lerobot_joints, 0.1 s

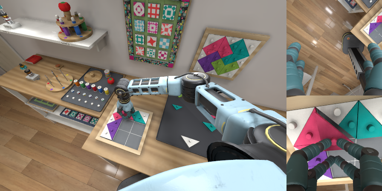R joints 67 20 -92 76 -103 74 14, 473 -50 67, -8 8 -99, -72 -69 0, 7, tips 18 -12 130, 19 12 130, -19 6 130, -19 -5 131. L joints 149 46 -131 65 -58 112 -79, 472 393 552, 0 0 -100, 0 -100 0, 112, tips 19 66 131, 19 -66 131, -19 -66 131, -19 66 131. Torso joints 813. Base. Head -21 52. Camera 125 -25 686, 57 -22 -79, -36 -93 0
{"right_j1.pos": 66.5, "right_j2.pos": 20.3, "right_j3.pos": -92.2, "right_j4.pos": 76.3, "right_j5.pos": -103.3, "right_j6.pos": 73.6, "right_j7.pos": 13.5, "right_grip.pos": 6, "right_thumb_x.pos": 18.5, "right_thumb_y.pos": -11.9, "right_thumb_z.pos": 130.3, "right_index_x.pos": 18.6, "right_index_y.pos": 11.5, "right_index_z.pos": 130.5, "right_middle_x.pos": -18.6, "right_middle_y.pos": 6.5, "right_middle_z.pos": 130.3, "right_ring_x.pos": -18.6, "right_ring_y.pos": -4.8, "right_ring_z.pos": 130.8, "left_j1.pos": 149.2, "left_j2.pos": 45.9, "left_j3.pos": -131.1, "left_j4.pos": 65.0, "left_j5.pos": -58.5, "left_j6.pos": 111.6, "left_j7.pos": -79.4, "left_grip.pos": 100, "left_thumb_x.pos": 18.6, "left_thumb_y.pos": 66.1, "left_thumb_z.pos": 131.1, "left_index_x.pos": 18.6, "left_index_y.pos": -66.1, "left_index_z.pos": 131.0, "left_middle_x.pos": -18.6, "left_middle_y.pos": -66.1, "left_middle_z.pos": 131.0, "left_ring_x.pos": -18.6, "left_ring_y.pos": 66.1, "left_ring_z.pos": 131.0, "t1.pos": 813.1, "forward.pos": 0.0, "left.pos": 0.0, "turn_left.pos": 0.0, "pan.pos": -21.1, "tilt.pos": 52.0}

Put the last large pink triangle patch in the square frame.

{"right_j1.pos": 65.3, "right_j2.pos": 19.4, "right_j3.pos": -92.7, "right_j4.pos": 74.2, "right_j5.pos": -104.2, "right_j6.pos": 71.9, "right_j7.pos": 12.9, "right_grip.pos": 0, "right_thumb_x.pos": 18.5, "right_thumb_y.pos": -4.7, "right_thumb_z.pos": 127.7, "right_index_x.pos": 18.6, "right_index_y.pos": 0.3, "right_index_z.pos": 125.7, "right_middle_x.pos": -18.6, "right_middle_y.pos": -5.0, "right_middle_z.pos": 124.5, "right_ring_x.pos": -18.6, "right_ring_y.pos": 7.7, "right_ring_z.pos": 124.6, "left_j1.pos": 149.2, "left_j2.pos": 45.9, "left_j3.pos": -131.1, "left_j4.pos": 65.0, "left_j5.pos": -58.4, "left_j6.pos": 111.7, "left_j7.pos": -79.4, "left_grip.pos": 100, "left_thumb_x.pos": 18.6, "left_thumb_y.pos": 66.1, "left_thumb_z.pos": 131.1, "left_index_x.pos": 18.6, "left_index_y.pos": -66.1, "left_index_z.pos": 131.0, "left_middle_x.pos": -18.6, "left_middle_y.pos": -66.1, "left_middle_z.pos": 131.0, "left_ring_x.pos": -18.6, "left_ring_y.pos": 66.1, "left_ring_z.pos": 131.0, "t1.pos": 813.1, "forward.pos": -0.2, "left.pos": -0.1, "turn_left.pos": 0.0, "pan.pos": -21.1, "tilt.pos": 52.0}
